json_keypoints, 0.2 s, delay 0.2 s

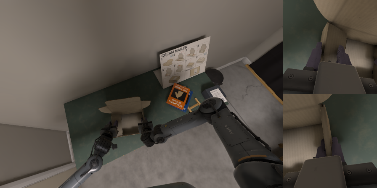R 353 -47 32, 64 0 -77, 2 -100 1, 13. L 351 167 79, 64 -12 -76, 3 -98 17, 37. Base. Head -8 68. Camera 216 -8 886, 37 -5 -93, -14 -99 0
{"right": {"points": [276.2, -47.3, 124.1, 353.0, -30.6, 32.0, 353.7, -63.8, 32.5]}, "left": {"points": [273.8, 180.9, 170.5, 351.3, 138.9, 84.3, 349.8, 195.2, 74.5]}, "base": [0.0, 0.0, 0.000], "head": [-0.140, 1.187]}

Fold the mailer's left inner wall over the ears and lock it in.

{"right": {"points": [275.4, -46.3, 120.4, 352.9, -25.5, 28.6, 353.7, -68.7, 29.7]}, "left": {"points": [271.6, 171.6, 144.3, 349.9, 149.3, 53.5, 348.6, 192.5, 52.1]}, "base": [0.1, 0.0, 0.000]}
